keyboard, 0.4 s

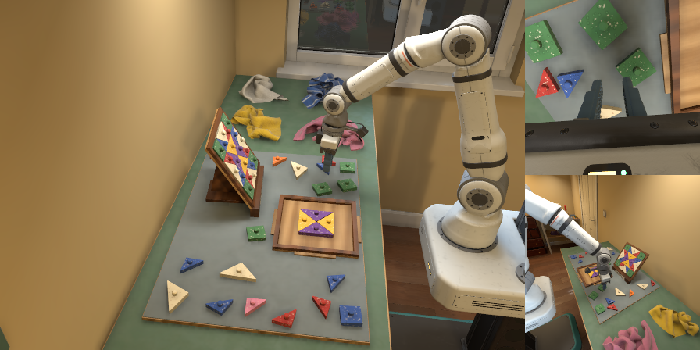R 217 839 1234, -3 100 1, -31 0 -95, 26. Base. Camera 925, 1 58 81, 100 -2 0

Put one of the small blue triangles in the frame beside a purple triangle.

> d6 f14 w65 k1 q1 l1
